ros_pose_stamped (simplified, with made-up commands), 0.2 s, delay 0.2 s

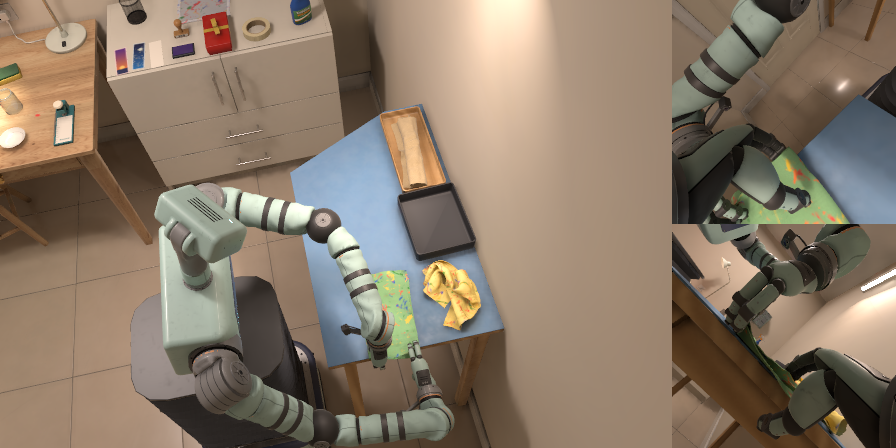R 529 -165 -10, 2 72 -69, 2 69 72, 50, tips 13 8 104, 18 70 105, 4 70 105. L 426 -139 24, -2 53 -85, -3 85 53, 40, tips 12 -9 105, 18 -61 105, 4 -61 106. Base. Camera 356 -707 1616, 2 53 -85, 98 -18 -9
right_pose: {position: {x: 0.5286, y: -0.1651, z: -0.0104}, orientation: {x: 0.014, y: 0.920, z: 0.391, w: 0.006}}
right_gripper: {position: 0.0495}
right_thumb: {thumb_x: 0.0125, thumb_y: 0.0081, thumb_z: 0.1044}
right_index: {index_x: 0.0180, index_y: 0.0702, index_z: 0.1054}
right_middle: {middle_x: 0.0038, middle_y: 0.0703, middle_z: 0.1053}
left_pose: {position: {x: 0.4260, y: -0.1393, z: 0.0242}, orientation: {x: 0.019, y: -0.961, z: -0.276, w: 0.004}}
left_gripper: {position: 0.0400}
left_thumb: {thumb_x: 0.0124, thumb_y: -0.0087, thumb_z: 0.1049}
left_index: {index_x: 0.0175, index_y: -0.0615, index_z: 0.1053}
left_middle: {middle_x: 0.0038, middle_y: -0.0611, middle_z: 0.1056}
base: {forward: 0.0000, left: 0.0000, turn_left: 0.000}

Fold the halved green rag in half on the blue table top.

right_pose: {position: {x: 0.5287, y: -0.1650, z: -0.0107}, orientation: {x: 0.014, y: 0.921, z: 0.390, w: 0.006}}
right_gripper: {position: 0.0491}
right_thumb: {thumb_x: 0.0126, thumb_y: 0.0081, thumb_z: 0.1044}
right_index: {index_x: 0.0180, index_y: 0.0699, index_z: 0.1054}
right_middle: {middle_x: 0.0028, middle_y: 0.0693, middle_z: 0.1051}
left_pose: {position: {x: 0.4255, y: -0.1430, z: 0.0232}, orientation: {x: 0.019, y: -0.961, z: -0.276, w: 0.004}}
left_gripper: {position: 0.0255}
left_thumb: {thumb_x: 0.0124, thumb_y: -0.0149, thumb_z: 0.1049}
left_index: {index_x: 0.0175, index_y: -0.0535, index_z: 0.1053}
left_middle: {middle_x: 0.0038, middle_y: -0.0517, middle_z: 0.1056}
base: {forward: 0.0002, left: -0.0001, turn_left: 0.000}
